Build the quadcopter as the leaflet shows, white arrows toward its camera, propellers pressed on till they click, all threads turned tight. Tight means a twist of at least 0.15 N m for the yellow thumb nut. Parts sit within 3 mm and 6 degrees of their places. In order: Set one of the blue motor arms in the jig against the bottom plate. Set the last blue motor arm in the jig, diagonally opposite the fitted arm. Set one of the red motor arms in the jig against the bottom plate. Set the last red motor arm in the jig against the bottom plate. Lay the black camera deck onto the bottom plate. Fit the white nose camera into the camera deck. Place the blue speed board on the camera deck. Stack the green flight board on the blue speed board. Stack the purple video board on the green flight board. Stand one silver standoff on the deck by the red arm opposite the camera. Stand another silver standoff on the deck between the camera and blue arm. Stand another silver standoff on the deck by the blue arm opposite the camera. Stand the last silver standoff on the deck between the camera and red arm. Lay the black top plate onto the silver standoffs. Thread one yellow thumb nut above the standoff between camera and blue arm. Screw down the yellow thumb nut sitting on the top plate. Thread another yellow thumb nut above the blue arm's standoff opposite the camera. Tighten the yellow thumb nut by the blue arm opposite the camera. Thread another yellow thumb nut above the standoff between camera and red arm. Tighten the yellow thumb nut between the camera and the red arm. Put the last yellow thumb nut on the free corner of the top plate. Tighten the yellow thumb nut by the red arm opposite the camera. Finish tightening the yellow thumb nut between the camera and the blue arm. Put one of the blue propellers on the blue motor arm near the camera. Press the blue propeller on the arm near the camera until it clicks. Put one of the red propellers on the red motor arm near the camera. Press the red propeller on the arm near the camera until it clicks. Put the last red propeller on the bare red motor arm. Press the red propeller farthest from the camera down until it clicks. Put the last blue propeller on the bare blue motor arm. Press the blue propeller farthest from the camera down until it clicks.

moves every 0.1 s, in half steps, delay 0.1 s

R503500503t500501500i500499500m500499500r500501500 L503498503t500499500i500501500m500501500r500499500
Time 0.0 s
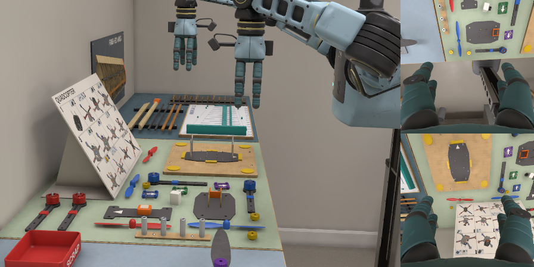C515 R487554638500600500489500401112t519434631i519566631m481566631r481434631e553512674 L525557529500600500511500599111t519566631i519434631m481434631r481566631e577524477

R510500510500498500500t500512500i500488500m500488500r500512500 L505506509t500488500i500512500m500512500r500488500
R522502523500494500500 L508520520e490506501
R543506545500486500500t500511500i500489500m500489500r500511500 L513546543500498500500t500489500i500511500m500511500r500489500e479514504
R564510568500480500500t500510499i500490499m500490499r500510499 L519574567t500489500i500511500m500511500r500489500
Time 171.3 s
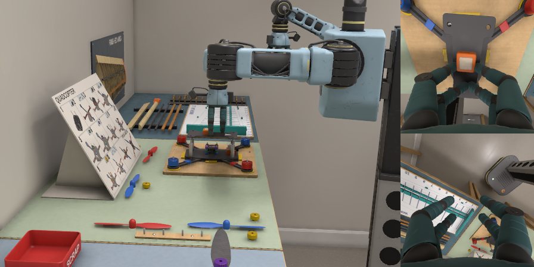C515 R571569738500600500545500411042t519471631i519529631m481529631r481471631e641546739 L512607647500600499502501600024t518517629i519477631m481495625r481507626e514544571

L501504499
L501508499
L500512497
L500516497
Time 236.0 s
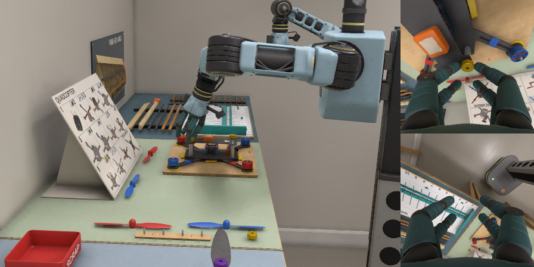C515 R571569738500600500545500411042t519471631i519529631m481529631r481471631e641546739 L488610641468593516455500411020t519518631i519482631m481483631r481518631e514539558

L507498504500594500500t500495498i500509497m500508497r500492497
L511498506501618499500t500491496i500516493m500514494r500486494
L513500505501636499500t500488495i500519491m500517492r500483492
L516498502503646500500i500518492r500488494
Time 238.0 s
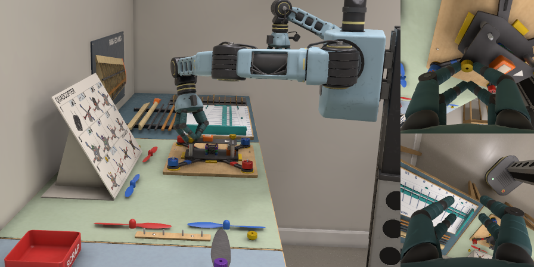C515 R571569738500600500545500411042t519471631i519529631m481529631r481471631e641545739 L493610636509593466597500526015t519516630i519484631m481494627r481506627e517545585

L484498498500650500500
L486498502500650500500
L487498507500650500500
L490498510500650500500
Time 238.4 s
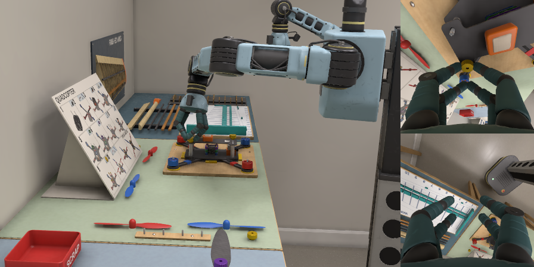C515 R571569738500600500545500411042t519471631i519529631m481529631r481471631e641545739 L489610636479593471582500443015t519516630i519484631m481494627r481506627e515541578

L493498510500642500500
L497498508500602500500
L500498503500556500500
hold
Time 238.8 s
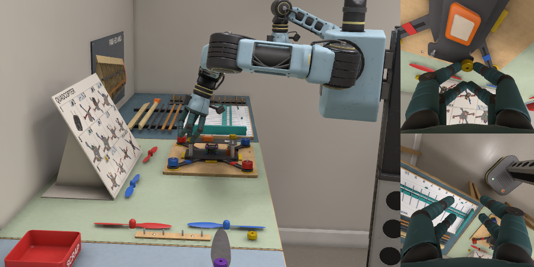C515 R571569738500600500545500411042t519471631i519529631m481529631r481471631e641545739 L488610639465593492523500403015t519516630i519484631m481494627r481506627e514538569

hold
hold
hold
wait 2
L500498494
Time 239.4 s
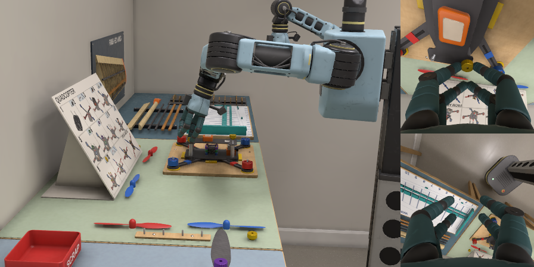C515 R571569738500600500545500411042t519471631i519529631m481529631r481471631e641545739 L488610639465593493519500402015t519516630i519484631m481494627r481506627e514538569

hold
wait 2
L500498497500496500500t499492497i501515494m500506497r500494497
L502498496500488500500t500497499i500505498m500502499r500498499
L502498496500474500500t500501500i500499500m500499500r500501500
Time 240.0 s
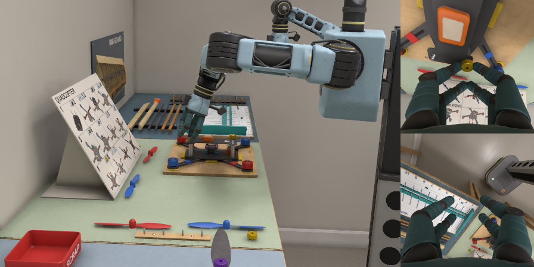C515 R571569738500600500545500411042t519471631i519529631m481529631r481471631e641545739 L488610639465593493520500402016t519516630i519484631m481494627r481506627e514538569

L502498493500458500500t500503500i500497500m500497500r500503500
L503498492500430500500t500505500i500496500m500495500r500505500
L506498489500406500500m500496500
L512498489500382500500t500502500m500493501r500506501
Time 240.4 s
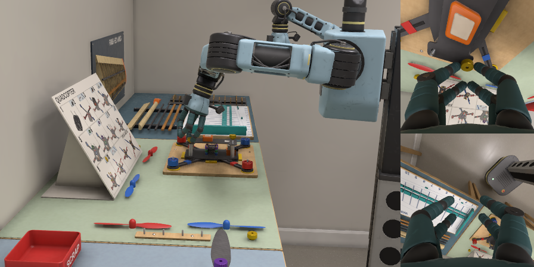C515 R571569738500600500545500411042t519471631i519529631m481529631r481471631e641545739 L488610637470593481553500415024t519521630i519480631m481490627r481510628e515539574

L514498489500366500500m500492502r500508502
L516498491500356500500i500499500m500491503r500508503
L517500492499352501500t500501500r500507502
L517500495499352501500m500495502r500505502
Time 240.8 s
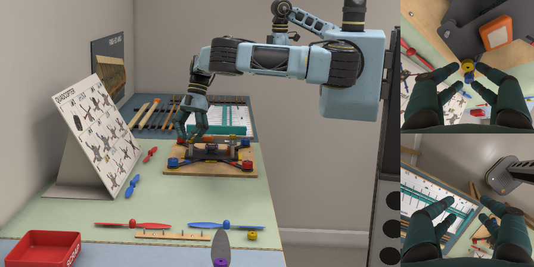C515 R571569738500600500545500411042t519471631i519529631m481529631r481471631e641545739 L490610636489594466595499468026t519521630i519479631m481483630r481517630e517543582

L517500498499352501500m500497501
L516498502499352501500r500502501
L515498505499352501500
L513498507499352501500m500499500r500501500
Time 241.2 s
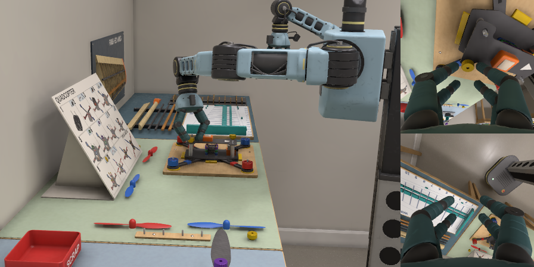C515 R571569738500600500545500411042t519471631i519529631m481529631r481471631e641545739 L493610636518593469586500551027t519522631i519478631m481479631r481521631e517548585

L511500509500352500500
L507500510500352500500e485506434
L505500511500352500500
L500498511500352500500
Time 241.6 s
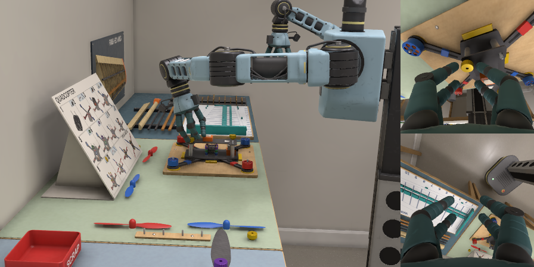C515 R571569738500600500545500411042t519471631i519529631m481529631r481471631e641545739 L495610639535593493519500598027t519522631i519478631m481478631r481521631e515549575

L498498513500350500500
L495498510500350500500
L493498510501350499500
L490498507501352499500
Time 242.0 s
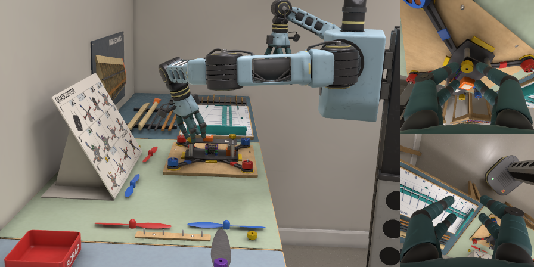C515 R571569738500600500545500411042t519471631i519529631m481529631r481471631e641545739 L494610642527594521438500578027t519522631i519478631m481478631r481521631e513549560

L490498504501352499500e503470442
L489498502501352499500
L487498498503350500500
L487498495503350500500
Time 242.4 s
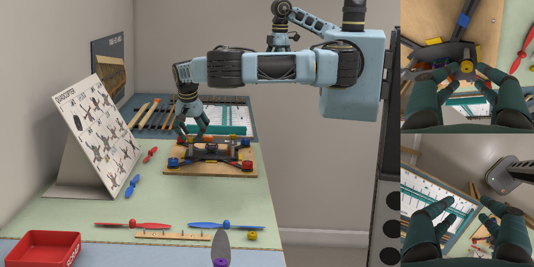C515 R571569738500600500545500411042t519471631i519529631m481529631r481471631e641545739 L491610643501594535400500505027t519522631i519478631m481478631r481522631e514543552

L489498491503350500500
L490498490500350500500
L490496490501358501500
L495498491501398501500
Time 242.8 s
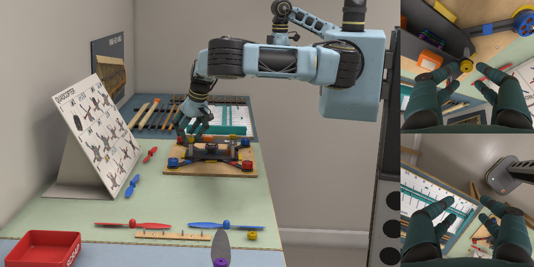C515 R571569738500600500545500411042t519471631i519529631m481529631r481471631e641545739 L489610642475594524431500428027t519522631i519478631m481478631r481522631e514539556

L496496493501442501500
L500498494
hold
hold
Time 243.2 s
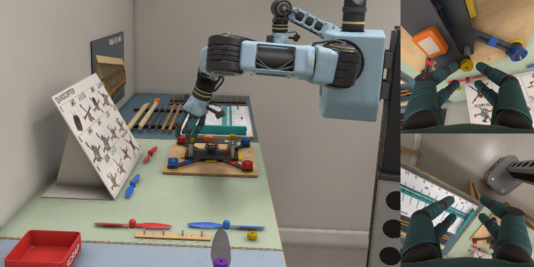C515 R571569738500600500545500411042t519471631i519529631m481529631r481471631e641545739 L488610641467593514460500408027t519522631i519478631m481478631r481522631e514539559

hold
L501500499500506500500t500496500i500505500m500504500r500496500
L501500501500512500500e501492499
L501500501500526500500m500504500r500496500
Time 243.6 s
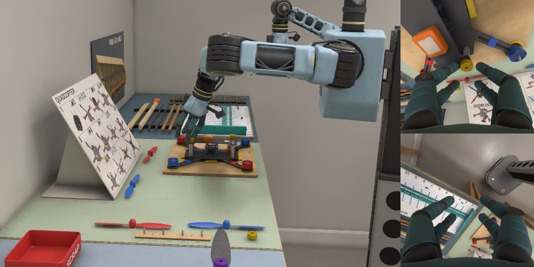C515 R571569738500600500545500411042t519471631i519529631m481529631r481471631e641546739 L488610641468593515459500409024t519520631i519480631m481479631r481520631e514538559

L503498503500542500500t500496500i500505500m500504500r500496500
L507498504501570499500i500499500m500504500r500496500
L510498505501596499500t500501500i500502499m500501500r500499500
L513500505501620499500t500496499i500509497m500507498r500493498
